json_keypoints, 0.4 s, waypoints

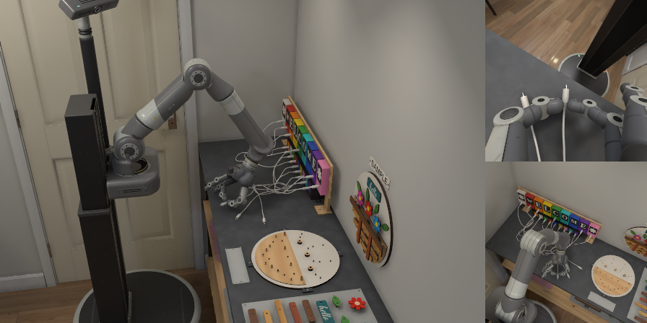R 427 -79 886, -57 -21 -79, -47 87 11, 4, tips 0 -16 159, 30 104 172, 0 11 161, -30 106 170. Base. Camera 215 -1890 2144, 13 85 -50, 99 -16 -1
{"arm": {"points": [495.7, -53.7, 981.5, 433.0, -89.5, 884.8, 421.7, -68.6, 887.4], "thumb": [0.0, -16.0, 158.5], "index": [30.3, 103.9, 172.1], "middle": [0.0, 11.1, 160.6], "ring": [-30.3, 105.8, 170.5]}, "base": [0.0, 0.0, 0.000]}

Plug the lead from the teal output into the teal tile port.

{"arm": {"points": [496.3, -53.6, 982.8, 432.6, -87.9, 886.6, 423.1, -70.3, 888.7], "thumb": [0.0, -6.0, 152.5], "index": [30.3, 95.3, 175.9], "middle": [0.0, -3.8, 151.5], "ring": [-30.3, 95.4, 175.5]}}
